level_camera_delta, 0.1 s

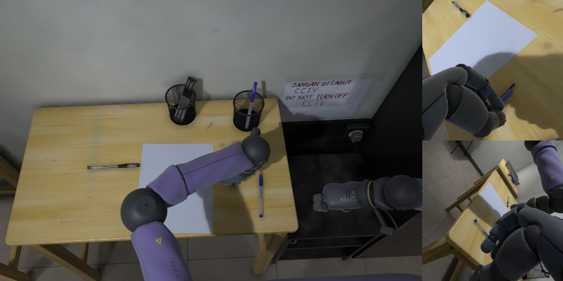R 276 903 328, -13 96 25, -99 -14 4, 19, tips 19 1 106, 26 36 98, 7 36 98. L 67 969 429, 36 93 1, 93 -36 1, 0, tips 18 -27 105, 26 -38 99, 7 -38 99. Camera 1012, -1 87 50, 100 1 0

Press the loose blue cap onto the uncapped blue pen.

R500500500500500500499t500499500i500500500m500499500 L500500500500500500504t499511501i500501499m500501499
